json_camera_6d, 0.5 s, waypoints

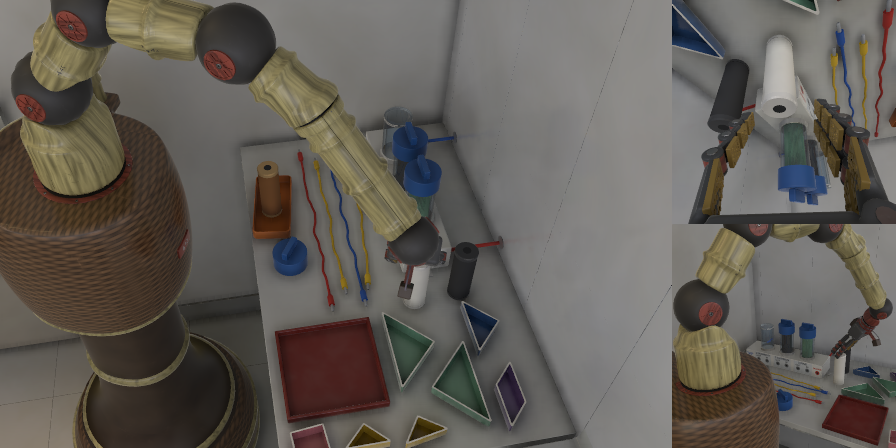R 162 63 1396, 13 13 98, -97 -16 15, 74. Camera 1273, 0 -66 -75
{"arm": {"position": [0.162, 0.063, 1.396], "rotation": [-0.179, 0.978, -0.108, -0.975, -0.161, 0.154], "gripper": 0.074}}

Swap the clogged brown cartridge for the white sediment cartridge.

{"arm": {"position": [0.172, 0.048, 1.405], "rotation": [0.083, 0.809, -0.582, -0.997, 0.066, -0.050], "gripper": 0.074}}
